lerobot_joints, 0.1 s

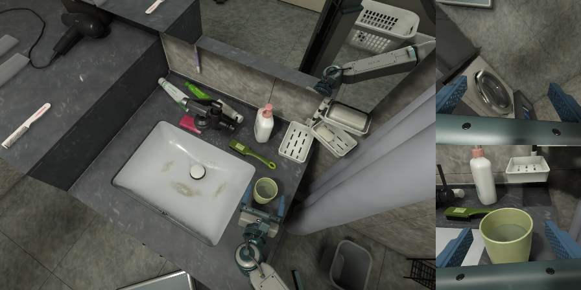R joints -41 54 112 -47 -52 -70, 396 -592 89, 78 -56 -28, -58 -82 0, 98. L joints -18 144 122 132 -48 25, 450 378 385, 0 0 -100, 0 100 0, 110. Torso joints 834. Camera 257 -412 824, 43 -10 -90, -26 -96 -2
{"right_j1.pos": -40.5, "right_j2.pos": 53.6, "right_j3.pos": 112.1, "right_j4.pos": -46.6, "right_j5.pos": -52.0, "right_j6.pos": -69.9, "right_grip.pos": 89, "left_j1.pos": -17.9, "left_j2.pos": 144.3, "left_j3.pos": 122.0, "left_j4.pos": 131.5, "left_j5.pos": -48.0, "left_j6.pos": 24.6, "left_grip.pos": 100, "t1.pos": 834.1}

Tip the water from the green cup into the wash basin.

{"right_j1.pos": -35.0, "right_j2.pos": 48.0, "right_j3.pos": 105.6, "right_j4.pos": -48.9, "right_j5.pos": -45.5, "right_j6.pos": -72.3, "right_grip.pos": 89, "left_j1.pos": -18.0, "left_j2.pos": 144.2, "left_j3.pos": 121.9, "left_j4.pos": 131.5, "left_j5.pos": -48.0, "left_j6.pos": 24.6, "left_grip.pos": 100, "t1.pos": 834.2}
